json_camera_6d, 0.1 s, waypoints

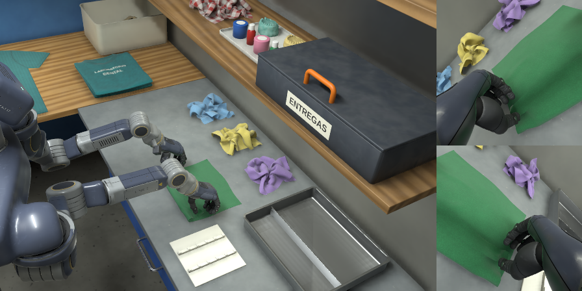R -56 206 1522, -7 80 60, 84 -27 47, 25, tips 15 27 124, 21 66 125, 4 67 125, -13 67 123, -28 68 109. L -163 83 1670, -8 79 61, -91 19 -36, 24, tips 15 -27 124, 21 -67 125, 4 -66 125, -13 -68 122, -28 -69 110. Base. Camera 1126, 4 -79 -62
{"right": {"position": [-0.056, 0.206, 1.522], "rotation": [-0.534, -0.538, 0.652, 0.843, -0.271, 0.465], "gripper": 0.025, "thumb": [0.015, 0.027, 0.124], "index": [0.021, 0.066, 0.125], "middle": [0.004, 0.067, 0.125], "ring": [-0.013, 0.067, 0.123], "little": [-0.028, 0.068, 0.109]}, "left": {"position": [-0.163, 0.083, 1.670], "rotation": [0.398, 0.582, -0.709, -0.914, 0.187, -0.360], "gripper": 0.024, "thumb": [0.015, -0.027, 0.124], "index": [0.021, -0.067, 0.125], "middle": [0.004, -0.066, 0.125], "ring": [-0.013, -0.068, 0.122], "little": [-0.028, -0.069, 0.110]}, "base": [0.000, 0.000, 0.000]}

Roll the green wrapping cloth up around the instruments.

{"right": {"position": [-0.050, 0.204, 1.524], "rotation": [-0.534, -0.535, 0.654, 0.844, -0.299, 0.445], "gripper": 0.027, "thumb": [0.015, 0.026, 0.124], "index": [0.021, 0.067, 0.125], "middle": [0.005, 0.068, 0.125], "ring": [-0.013, 0.068, 0.121], "little": [-0.028, 0.070, 0.109]}, "left": {"position": [-0.157, 0.083, 1.672], "rotation": [0.398, 0.579, -0.711, -0.916, 0.207, -0.344], "gripper": 0.026, "thumb": [0.015, -0.026, 0.124], "index": [0.021, -0.068, 0.126], "middle": [0.004, -0.068, 0.125], "ring": [-0.013, -0.069, 0.122], "little": [-0.028, -0.070, 0.110]}, "base": [0.000, 0.000, 0.000]}
